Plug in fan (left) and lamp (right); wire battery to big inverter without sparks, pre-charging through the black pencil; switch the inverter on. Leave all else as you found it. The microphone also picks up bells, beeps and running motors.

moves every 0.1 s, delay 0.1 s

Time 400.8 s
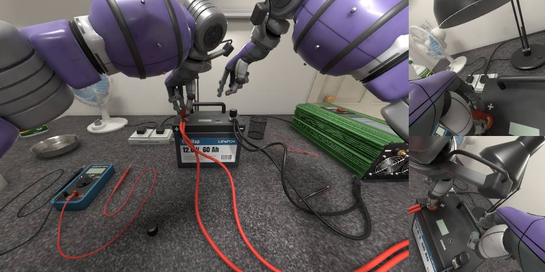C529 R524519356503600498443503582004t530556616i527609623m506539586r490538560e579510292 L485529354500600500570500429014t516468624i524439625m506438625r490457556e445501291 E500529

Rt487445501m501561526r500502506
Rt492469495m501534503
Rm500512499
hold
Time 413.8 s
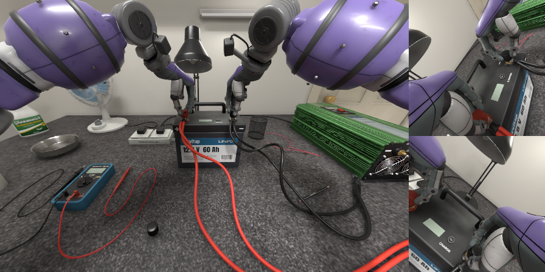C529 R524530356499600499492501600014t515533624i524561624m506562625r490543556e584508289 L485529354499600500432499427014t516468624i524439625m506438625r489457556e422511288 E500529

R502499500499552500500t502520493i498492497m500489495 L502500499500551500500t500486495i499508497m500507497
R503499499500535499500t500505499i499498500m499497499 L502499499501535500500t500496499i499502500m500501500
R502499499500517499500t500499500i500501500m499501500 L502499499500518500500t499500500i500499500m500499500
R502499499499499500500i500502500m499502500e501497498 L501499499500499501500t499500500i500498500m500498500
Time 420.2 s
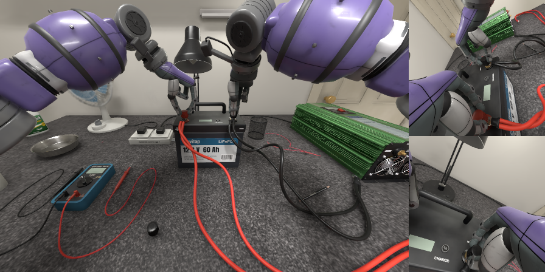C529 R524530356499600499533502594014t515533624i524561625m506563625r490543556e576502290 L485530354500600500408500461014t516468624i524439625m506438625r490457556e428513291 E500529

R502499499500516499500t499500500i500501500m500501500r500499500 L502499499500517501500t500501500i500499500m500499500
R502499499499499500500t499500500i500502500m500502500 L502499499500499501500t499501500i500498500m500498500
R502500499499482501500t500500499i500502500m500502500 L501500499500482501500t499500499i500497500m500497500e477500493
R500501500499463501500t500499499i500502500m500503500e533505491 L500501500500463501500t500500499i500497500m500497500
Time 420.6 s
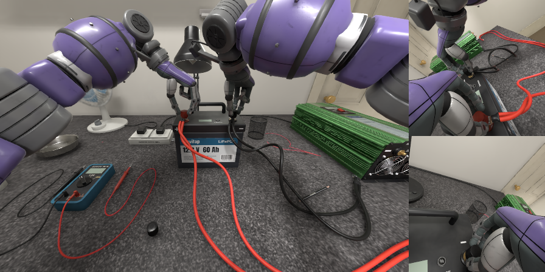C529 R524530356499600500560501580019t515530624i524563625m506564625r490542556e568500292 L485529354501600500401501489019t517472625i524438625m506437625r490457556e436512293 E500529

R500501500500449501500 L500500500500449501500
R500500499500442501500t499500500m500501500 L500499499500444500500
R500500499500441501500t499500500i500499500 L500500499500443499500i500499500m500499500r500501503
R499500500501441501500t500499500r500500502 L500501500500443499500t499500501i500499500r500502506
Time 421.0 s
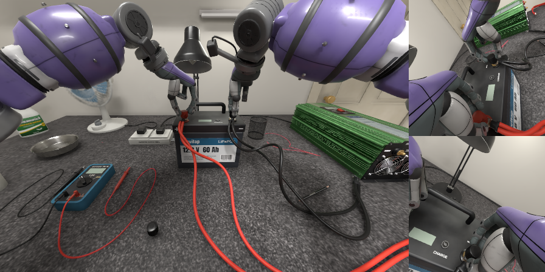C529 R524530356500600499500501600022t515529624i525565625m506566625r490542556e582505289 L485529354499600500427499431022t516472624i524435625m506435625r490457556e422510288 E500529

R499500500501442502500e508519502 L500500501500443500500i500499500r500502506e515474496
R500500500500442502500 L501499500500442500500i500499500r500501505
R501499501501445501500t500502501i499498501m500497501r500498509 L501499500500445500500t499497500i500503500m500504500r500501505
R500500501501447501500i499501501m500496501 L500500501500447500500t499495500i500504500m500505500e543484506
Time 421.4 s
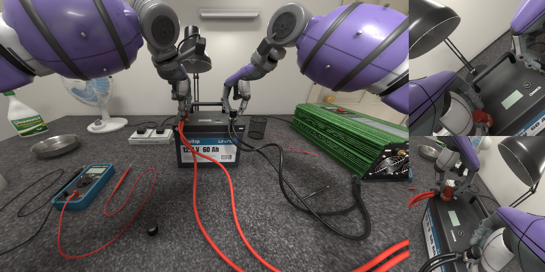C529 R524530356500600499425501566023t515528624i525564625m506566625r490542558e586513290 L485529354500600500503500400023t516472624i524434625m506434625r490459562e426500286 E500529

R499501500501450501500t500503501i499501500m500495500 L500500500500450500500i500504500m500505500
R499501499501465501500t500502500i500498499m500498499 L501500499500465500500t501494499i499502500m500503499
R500500499500481500500t500508498i499493499m500495498r500500499 L500500499499481501500t503481494i498507498m500508496r500500498
R501500500500499499500t502521493i498488497m500490496r500500497 L500500499499499501500t505471488i497513495m499514493r500500497
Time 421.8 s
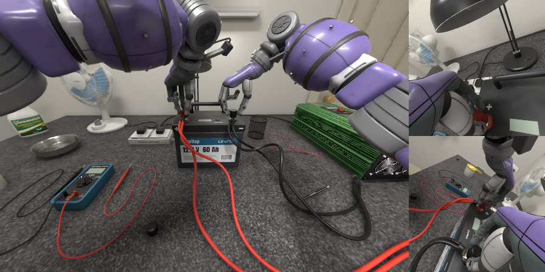C529 R524530356499600500400499505019t515530625i524565625m506563626r490540566e570513296 L485529354500600500564500424017t514469625i524437625m506436626r490460566e442495288 E500529

R500500500500514499500t503531486i498484494m499484492 L500500499500514500500
R501500500500530499500t503529487i498486495m499485493r500500497e538505489 L500500499500530499500i498514495m499515494r500500497e470501495
R500499500500543499500t502521492i498490497m499488495r500500497 L500500500500543500500t503472489i498515495r500500497
R500499500500551500500t503522491i498490496 L500500500500550500500t502473489
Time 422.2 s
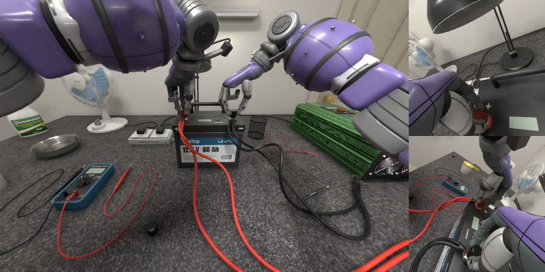C529 R524530356500600499402500521014t515533624i524560625m506562625r490540563e576514295 L485529354500600500551500414014t517467624i523438625m506438625r490460562e438496288 E500529

R501500500500555500500t503524491i498489496m500487494r500500497 L501500500499554500500t500474489i498514495m500512494r500499497
R501500501500556500500t503524490 L501500500499555499500t499477491i499513496m500511495e470522497
R501500501500557500500t503523491r500501497 L501500499500557499500t498480493i499511497m500509496r500499497
R501500500500558500500t503522491i498490496m499488494e487476498 L501500500500557499500t498482494i499510497r500499498
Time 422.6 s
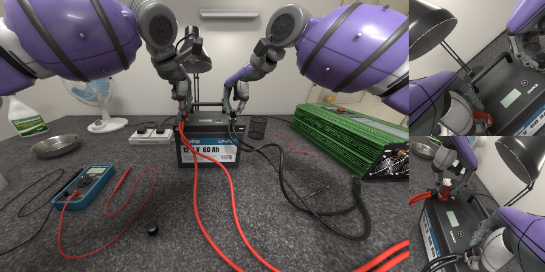C529 R524530356500600499454501589014t515532624i524560625m507563625r490540559e587509288 L485530354500600499467499406014t517467624i524438625m506438625r490459558e421506286 E500529

R502499500500557500500 L501500500500556500500t498484494i498509497m500509496r500499498
R502499500499556500500t503518493i498491497m499489495r500501498 L501500500501556500500t498485495i498507498m500507497r500499499
R502499500499555500500t503519493r500501499e459483508 L501500500501555500500t498487496i499506498m500506498r500499499
R502499500500544500500t501509498i499496499m500495499 L502500499500544500500t499494498i500503499m500503499
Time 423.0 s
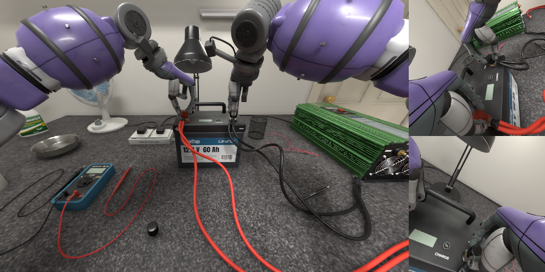C529 R524530356499600499523501597014t515532624i524561625m506563625r490542557e578502290 L485529354500600500413500451015t516468624i524439625m506438625r490458556e425512290 E500529

R502499499500527500500t499500500i500501500m500501500r500499501 L502500499500527500500t500499500i501500500m500499500r500501501
R502499499500507500500t499500500m500502500 L502500499500507501500t500501500i500499500r500501501
R502499499500491500500t500500499i500502500m500502500 L501500499500491502500i500497500m500497500
R501500499499472500500t499499499i500502500m500503500 L500500500500472502500t500500499i500497500m500497500e468498489
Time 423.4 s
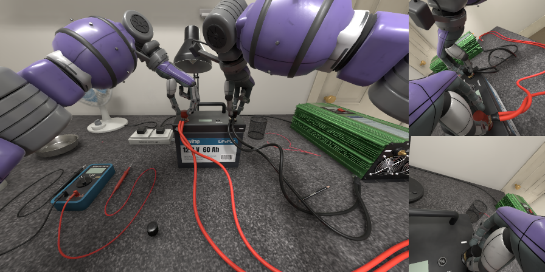C529 R524530356499600500561501579018t515530624i524562625m506563625r490541557e568499291 L485529354501600500400501491018t516471625i524439625m505438625r490458557e437512293 E500529

R501501500499455500500m500502500 L500500500500455501500t500501499i500496500m500496500
R500500499500444501500i500501500m500501500e542515490 L500500499500446500500m500498500
R500500499500442501500 L501500499500443500500
R500500500500442501500 L501500500500443500500t500501500r500501504
